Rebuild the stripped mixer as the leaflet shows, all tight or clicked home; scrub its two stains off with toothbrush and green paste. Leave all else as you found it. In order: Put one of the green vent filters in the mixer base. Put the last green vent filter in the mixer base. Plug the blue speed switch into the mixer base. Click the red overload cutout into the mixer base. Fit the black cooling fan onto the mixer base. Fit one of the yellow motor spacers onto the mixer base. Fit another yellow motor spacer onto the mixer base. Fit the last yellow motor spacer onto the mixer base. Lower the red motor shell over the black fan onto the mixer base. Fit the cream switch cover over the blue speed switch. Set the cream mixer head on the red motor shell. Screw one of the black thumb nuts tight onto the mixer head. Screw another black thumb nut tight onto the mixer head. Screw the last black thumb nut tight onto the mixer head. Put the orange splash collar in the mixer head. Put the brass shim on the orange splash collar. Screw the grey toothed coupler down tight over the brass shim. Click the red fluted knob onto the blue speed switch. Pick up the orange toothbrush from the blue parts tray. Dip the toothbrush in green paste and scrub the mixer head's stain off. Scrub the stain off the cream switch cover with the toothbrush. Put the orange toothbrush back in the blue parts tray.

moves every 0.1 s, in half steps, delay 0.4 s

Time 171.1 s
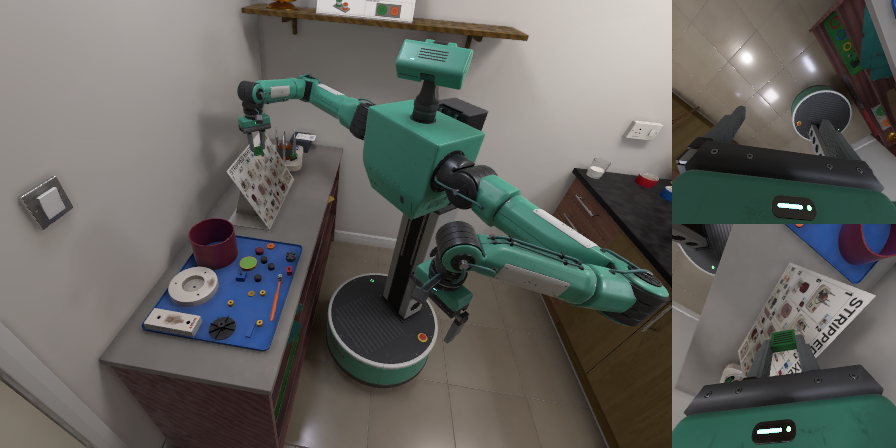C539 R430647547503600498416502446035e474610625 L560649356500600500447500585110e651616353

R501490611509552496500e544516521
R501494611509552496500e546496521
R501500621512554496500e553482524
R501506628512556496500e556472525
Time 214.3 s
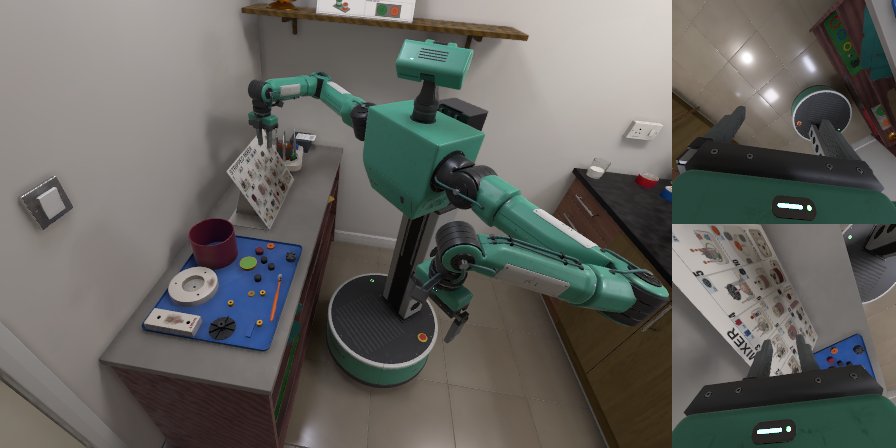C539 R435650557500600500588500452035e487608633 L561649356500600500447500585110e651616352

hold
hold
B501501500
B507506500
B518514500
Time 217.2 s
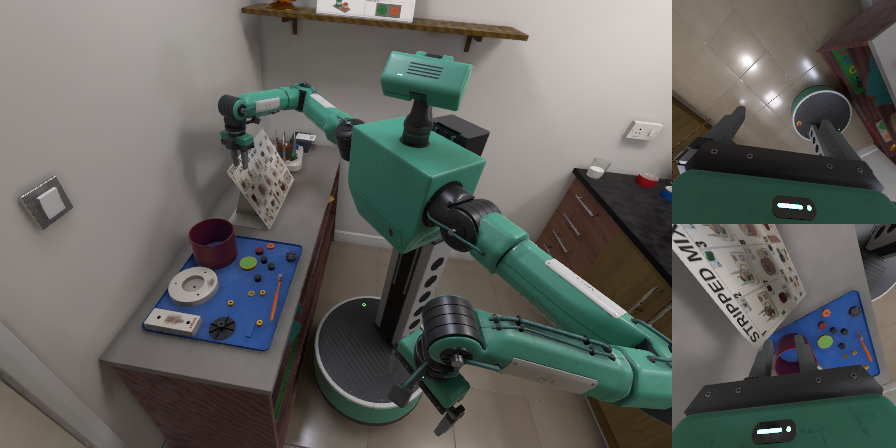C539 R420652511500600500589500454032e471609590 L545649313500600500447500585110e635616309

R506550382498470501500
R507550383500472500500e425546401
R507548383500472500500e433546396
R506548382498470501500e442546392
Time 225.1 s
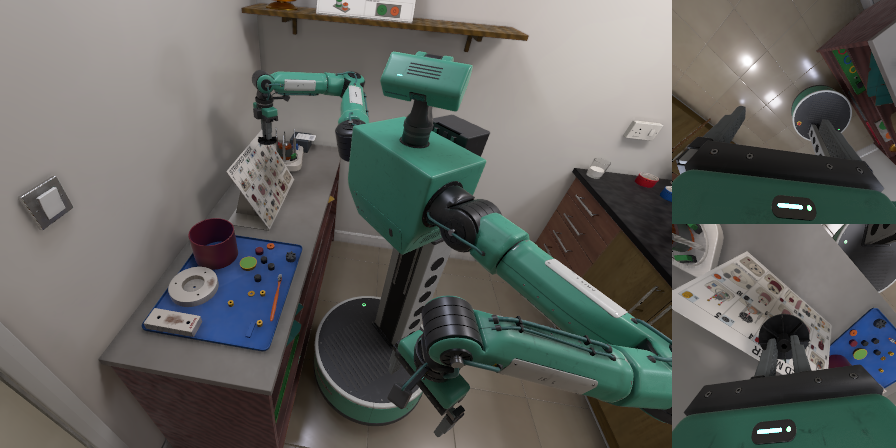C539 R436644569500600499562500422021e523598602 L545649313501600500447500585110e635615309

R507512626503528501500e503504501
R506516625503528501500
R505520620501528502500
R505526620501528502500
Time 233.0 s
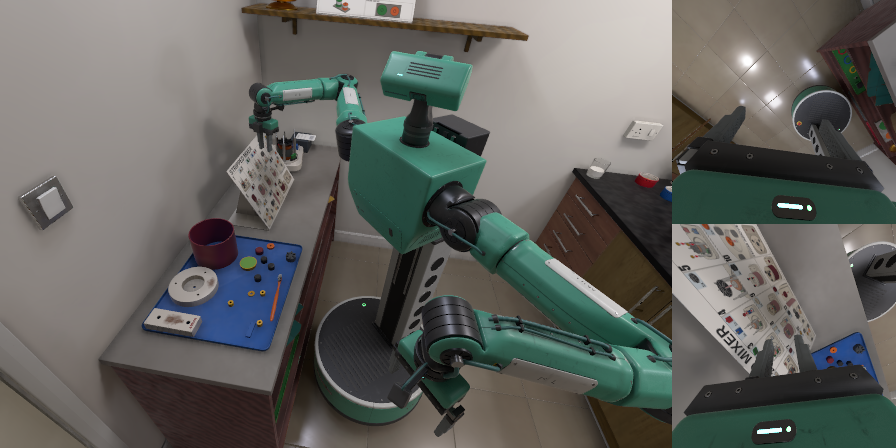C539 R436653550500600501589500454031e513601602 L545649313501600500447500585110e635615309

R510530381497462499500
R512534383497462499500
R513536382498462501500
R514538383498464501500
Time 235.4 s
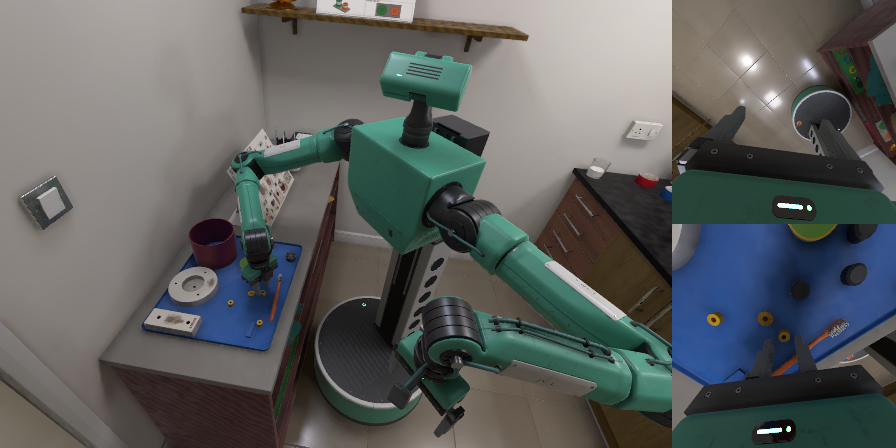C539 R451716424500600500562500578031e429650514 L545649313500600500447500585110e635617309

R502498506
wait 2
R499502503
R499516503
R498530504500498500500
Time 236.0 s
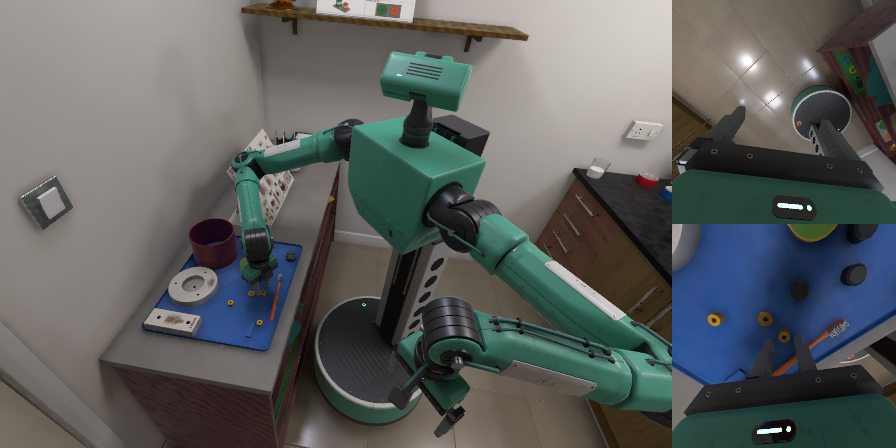C539 R451716424500600500563500578031e429650514 L545649313500600500447500585110e635616309

R499528503
R501520502
R501510502
hold
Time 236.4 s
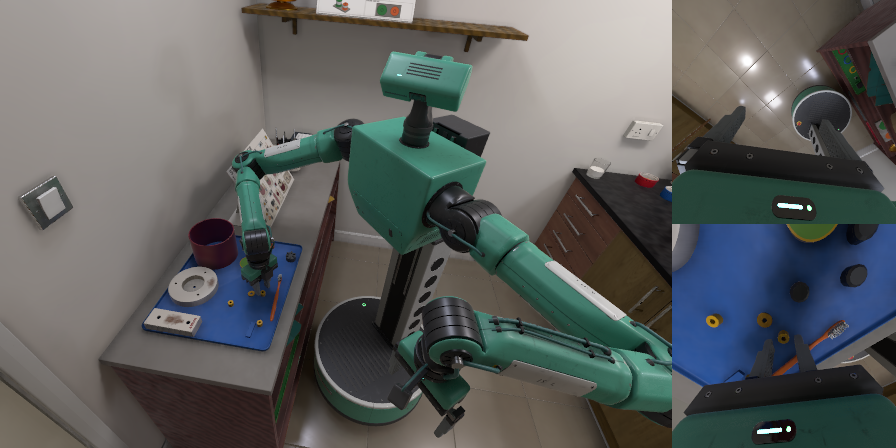C539 R451717424500600500563500578031e429651514 L545649313500600500447500585110e635616309

hold
R499498503500500500469
hold
R501498502
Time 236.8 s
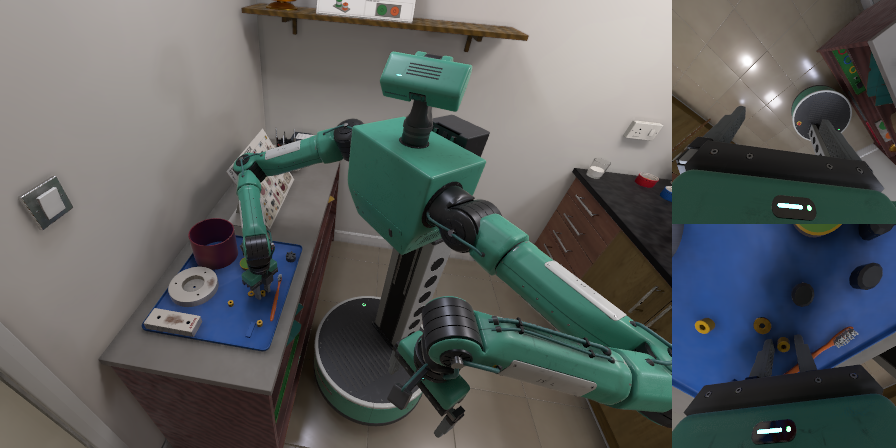C539 R451722424500600500562500579031e430653514 L545649313500600500447500585110e635617309

hold
hold
hold
R499494503
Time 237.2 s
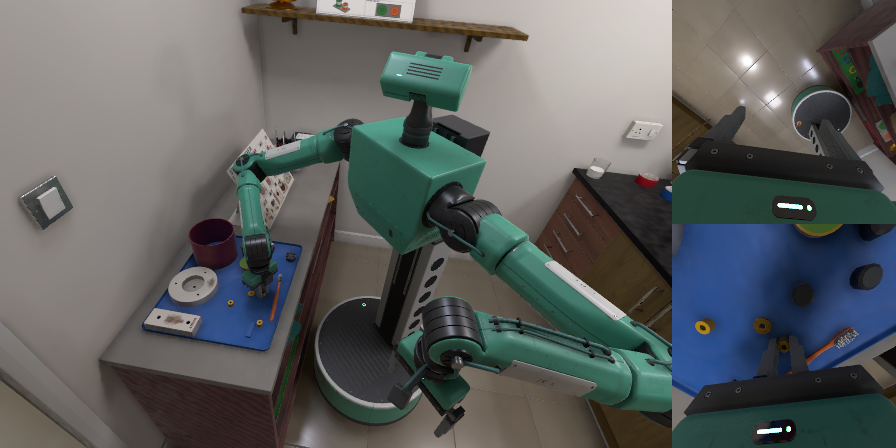C539 R451722424500600500562500579017e430653514 L545649313500600500447500585110e635616309

R499468506500502500500
R499438513500504500500
R496412529500508500500
R490396548500514500500
R486396568500520500500
R485404583500526500500
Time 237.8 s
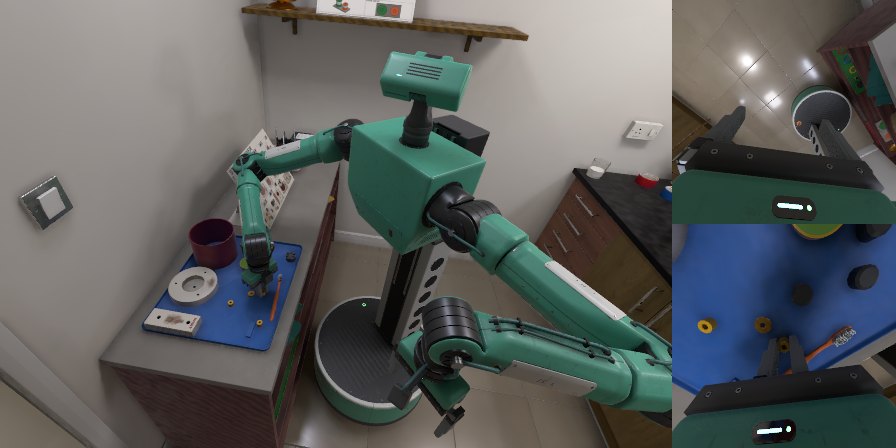C539 R450719425500600500562500578017e429652515 L545649313500600500447500585110e635616309

R483416595502530499500
R481424603502532499500
R481432610502532499500
R482440612502534499500
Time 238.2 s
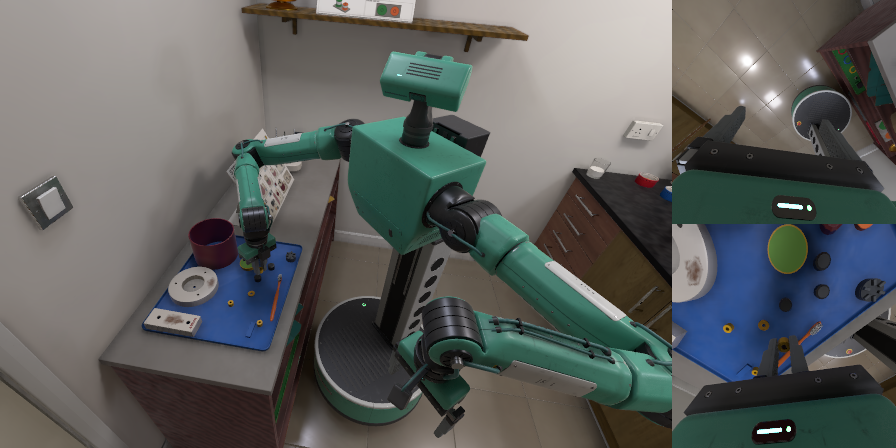C539 R449699434500600500570500572017e428642525 L545649313500600500447500585110e635617309

R483446613500536500500
R484450618500536500500
R486454621502536499500
R486458621503538501500
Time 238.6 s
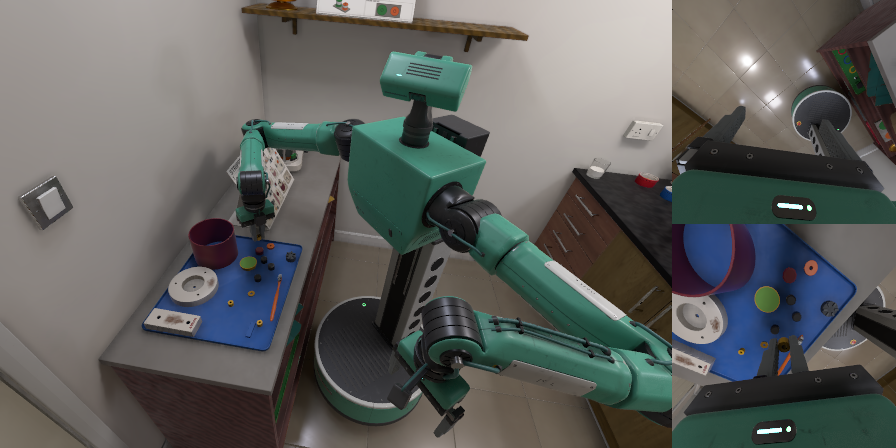C539 R445682455500600500584500554017e433631548 L545649313500600500447500585110e635617309

R488462620503538501500
R489466622502538499500
R490468623502538499500e619462574
R490470623500538500500e620470558
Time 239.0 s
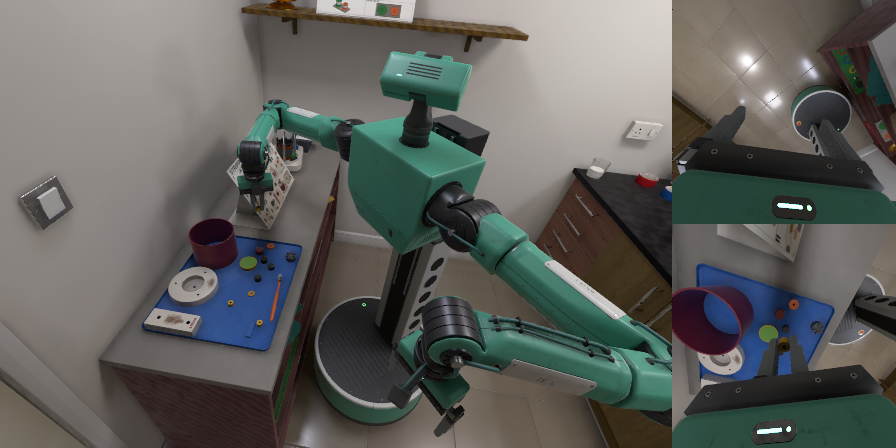C539 R441671481501600499596500529017e450620574 L545649313500600500447500585110e635616309

R493474624500540500500e619470546
R495478623503540501500
R496478624503538501500
R495480627501538502500
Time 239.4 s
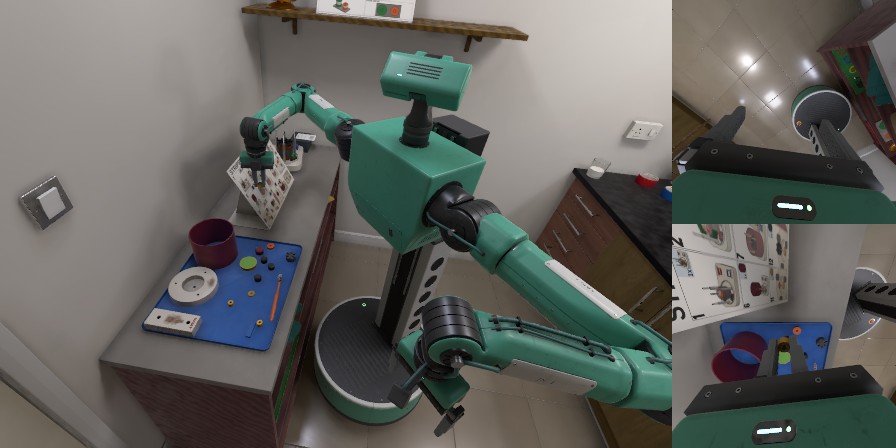C539 R438663507501600500600499500017e475609592 L545649313500600500447500585110e635616309

R500484626500540500500e592482510
R501486625502540499500e579488506
R500486626503540501500e570490503
R501490625503538501500e559494501
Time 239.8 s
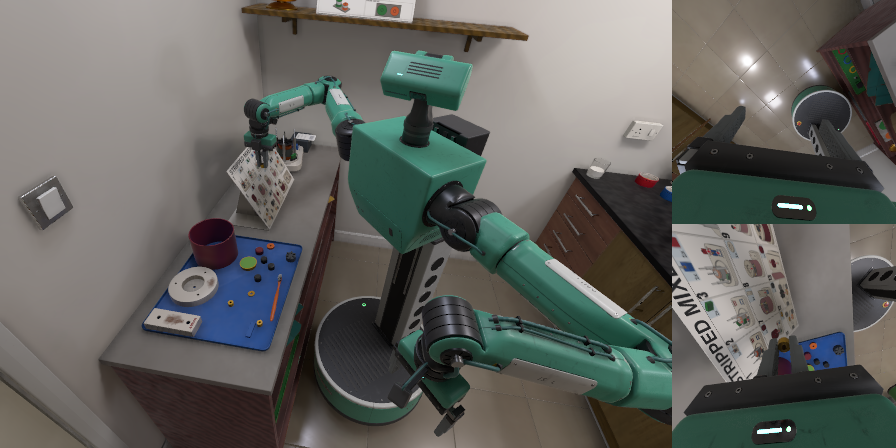C539 R436658534501600500596499471017e501603601 L545649313500600500447500585110e635616309

R504494626503538501500
R505496628500540500500
R507498626500540500500e532494497
R510502627503538501500e520500498
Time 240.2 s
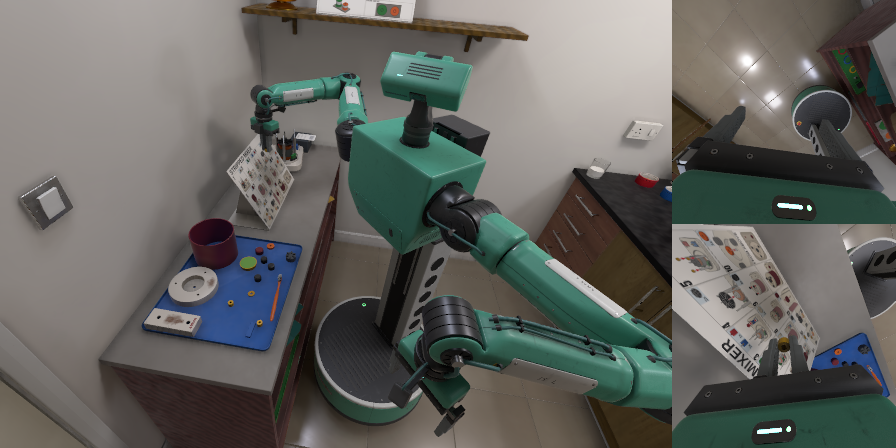C539 R436655562501600500582499443017e520599602 L545649313500600500447500585110e635615309

R510508624503538501500e516500499
R511510626501540502500e504500499
R511518626501540502500e498506501
R512526623503538501500e489510502
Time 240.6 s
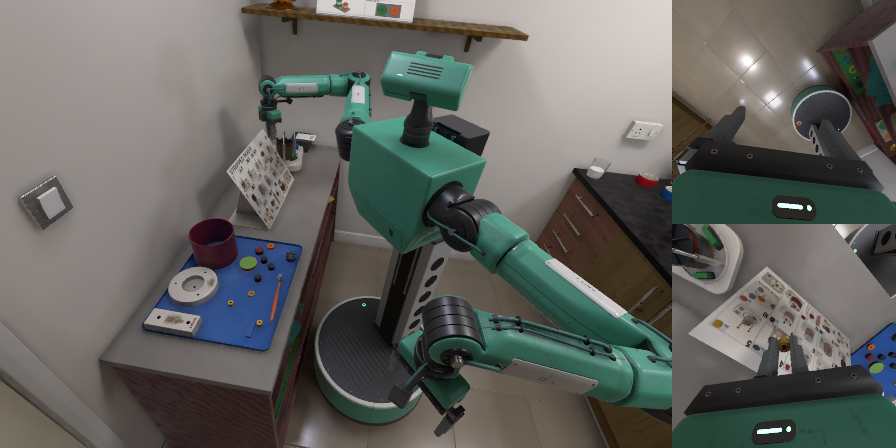C539 R437654590501600499562499421017e529598602 L545649313500600500447500585110e635615309

R512536613503534501500e481510504
R512546601502530499500e478514503
R509552569503522501500e479518505
R503550537503512501500e489520502
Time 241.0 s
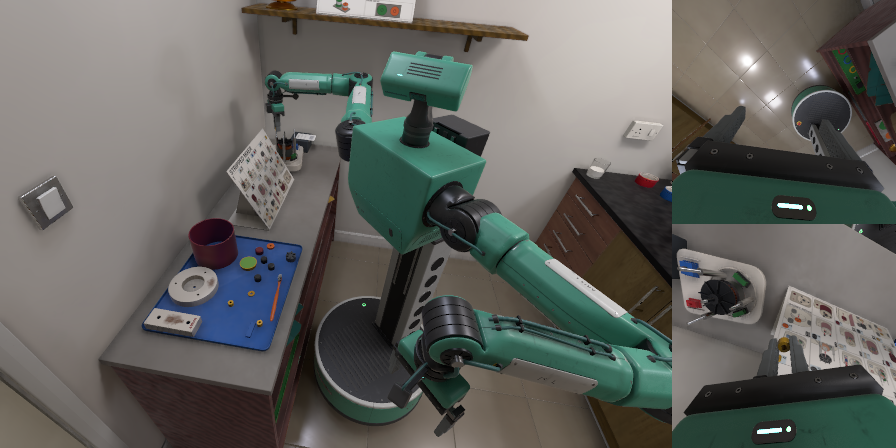C539 R440657617501600499536499407017e531598602 L545649313500600500447500585110e635615309

R502530513
hold
R501500497500500500500
hold
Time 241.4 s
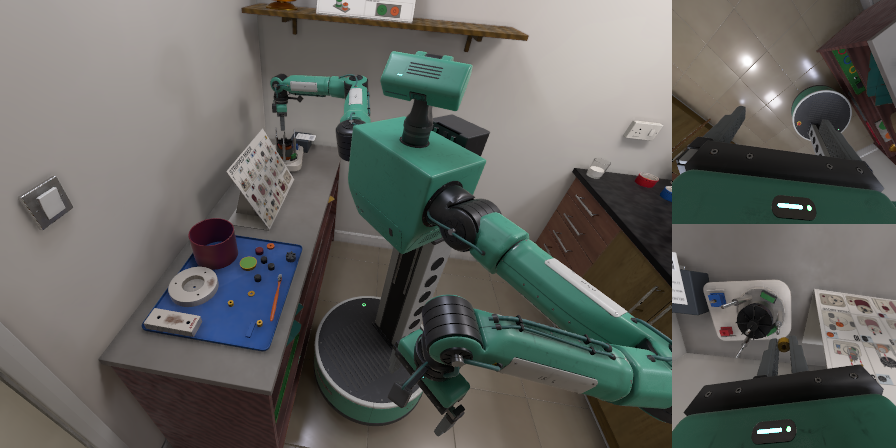C539 R442667639501600500514499401017e527602603 L545649313500600500447500585110e635615309

hold
R500498500
R500500500
R502506499
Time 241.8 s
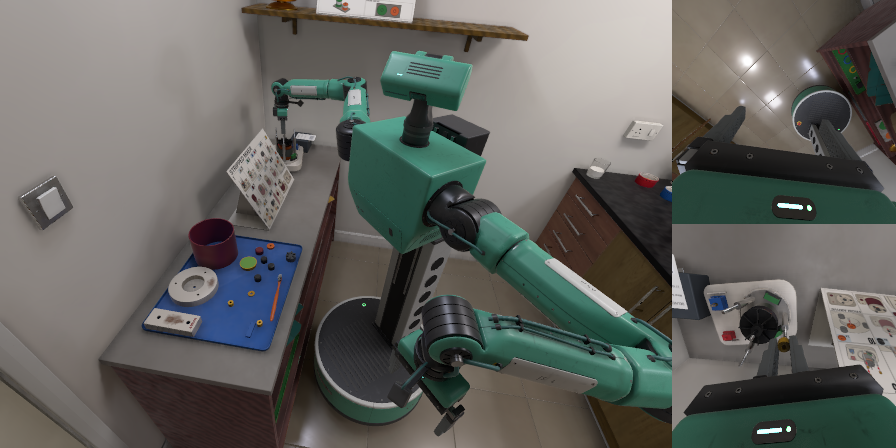C539 R442671641501600500512500401017e526603603 L545649313500600500447500585110e635615309

R503508498498500501500
R502508499
R503508501
R502508499
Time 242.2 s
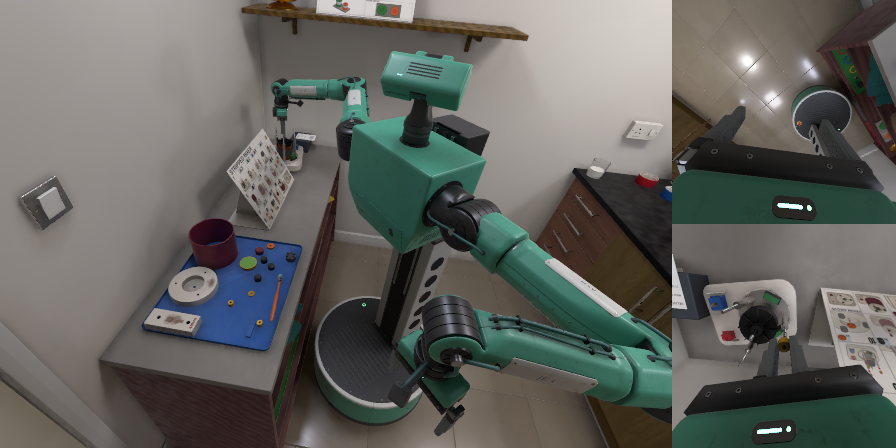C539 R442671641501600500512500401017e526603603 L545649313501600500447500585110e635615309

R502508499
R502510499
R503508501
R501504502
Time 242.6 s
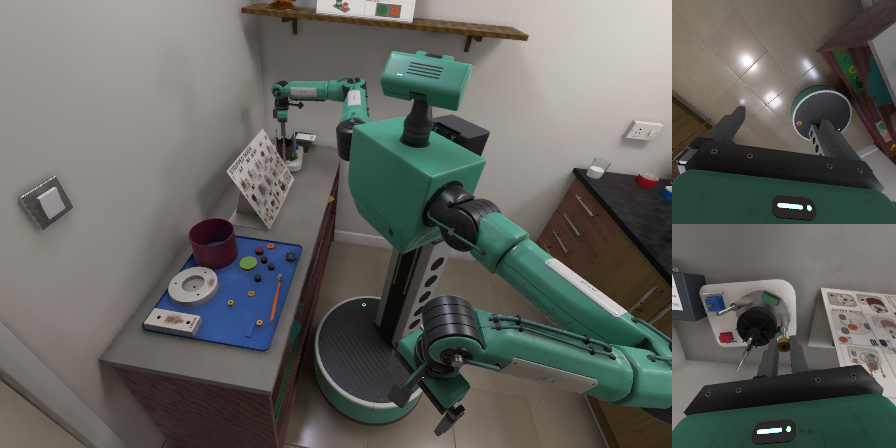C539 R442674640501600499512499401017e526604603 L545649313501600500447500585110e635615309

hold
R502498499
hold
R502502499
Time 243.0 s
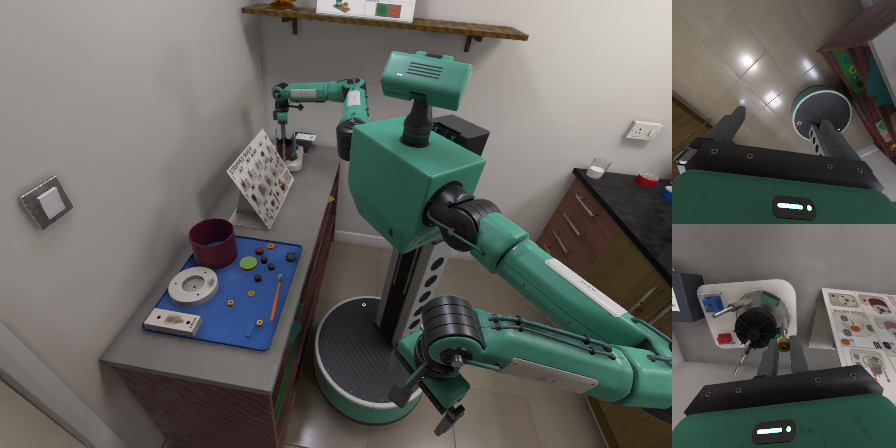C539 R442676640501600500512499401017e526605603 L545649313501600500447500585110e635615309

R501518502
R501536502
R501542502
R501538502e494520502
R501528502
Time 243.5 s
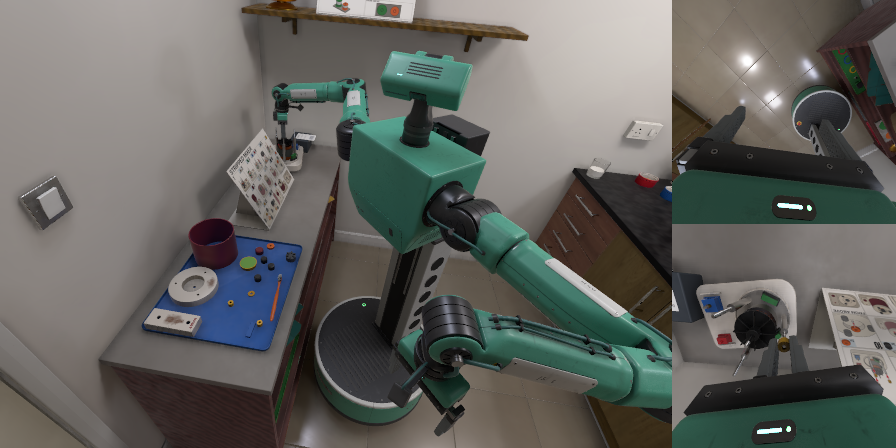C539 R442677640501600500512499401017e526605603 L545649313500600500447500585110e635615309

R501518502
hold
hold
hold
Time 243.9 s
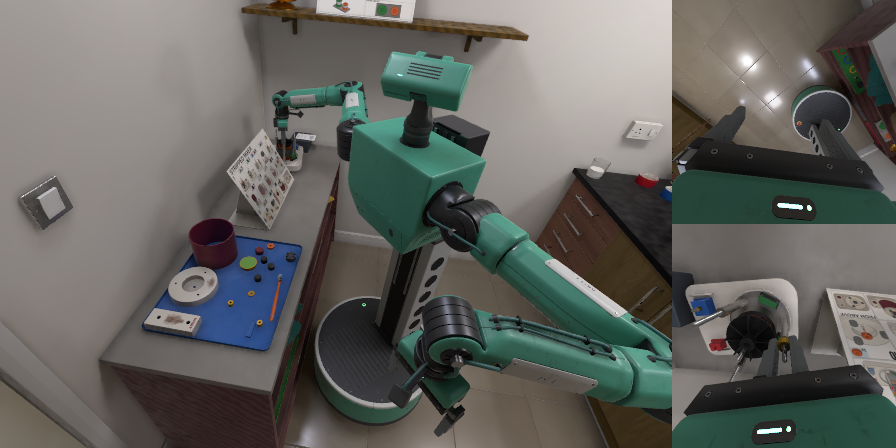C539 R442685640501600500512499401017e524608603 L545649313500600500447500585110e635615309

R501500502
hold
hold
hold
hold
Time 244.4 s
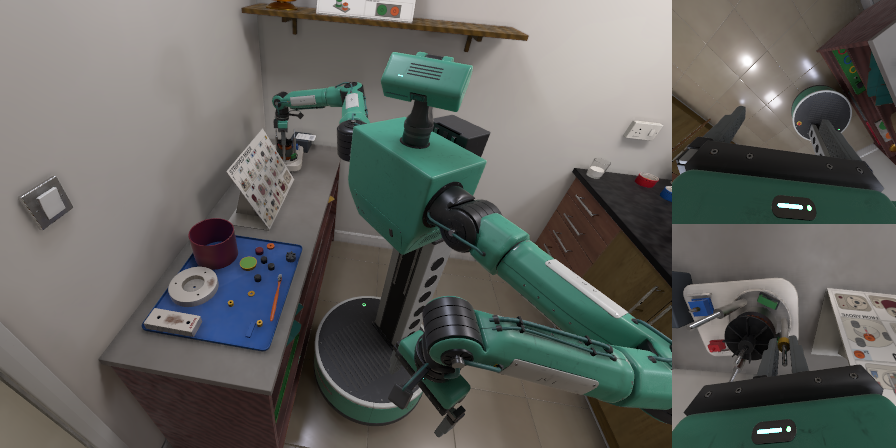C539 R442686640501600500512500401017e524609603 L545649313500600500447500585110e635615309

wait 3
R501500502500500500512
hold
R502498499
R502480499
R502454499
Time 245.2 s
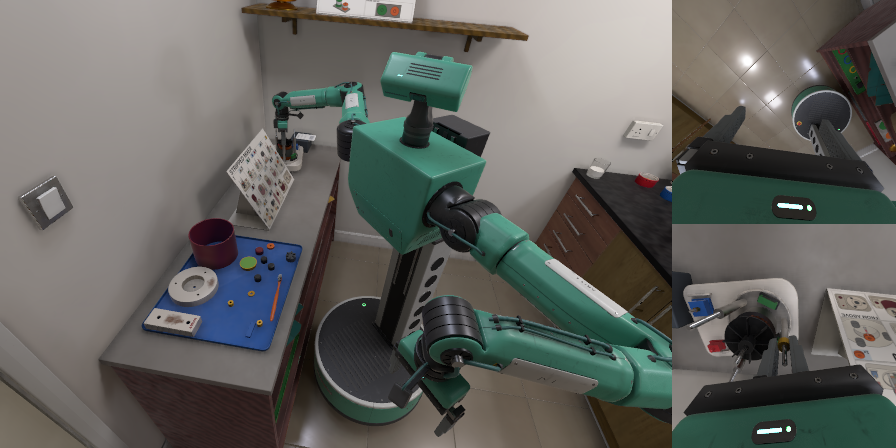C539 R442686640501600500512499401018e524608603 L545649313500600500447500585110e635615309

R500424490501496502500
R499400474501490502500e519466496
R498398448500480500500e519470496
R496410420499470498500e521472495
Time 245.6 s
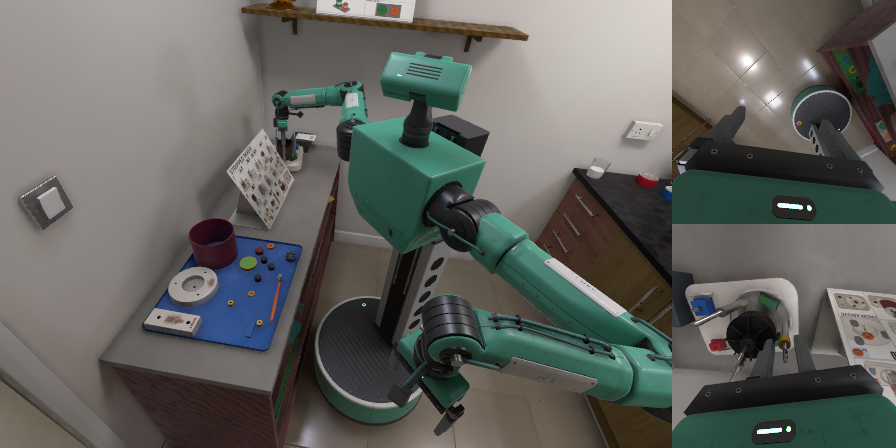C539 R442683641501600499512499401029e524608603 L545649313501600500447500585110e635615309

R493432398500462500500e521478495
R492452382500458500500e517484496
R491470375499454498500e506494498
R493484374497452499500e500498500
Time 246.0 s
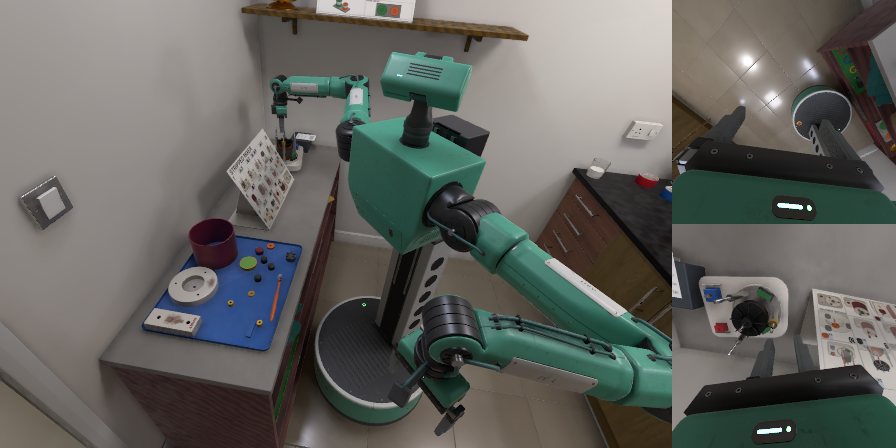C539 R441664633500600500523500403029e528601602 L545649313501600500447500585110e635615309

R494494371497452499500e491502501
R495500370497452499500e485508503
R497506369497450499500e473510504
R498510370497450499500e466508504
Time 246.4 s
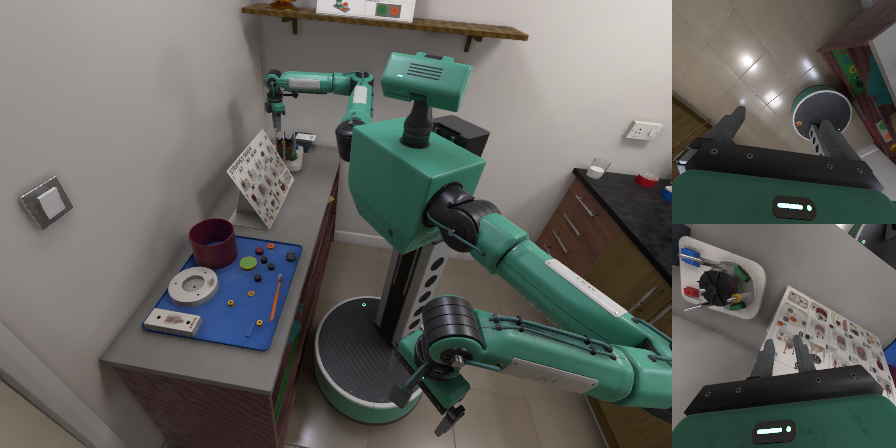C539 R439654607501600501553500415029e532597602 L545649313501600500447500585110e635615309

R499514372497452499500e456508503
R499518372497452499500e443512503
R499520372497452499500e433516502
R502524372497452499500
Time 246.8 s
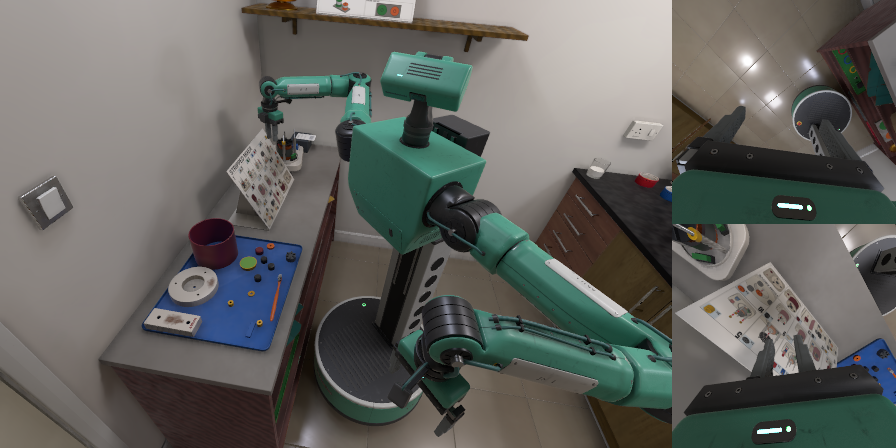C539 R438654579501600500580500440029e529598602 L545649313501600500447500585110e635615309

R503526374498452501500
R504526376500452500500
R507528376499452498500
R507530376497452499500
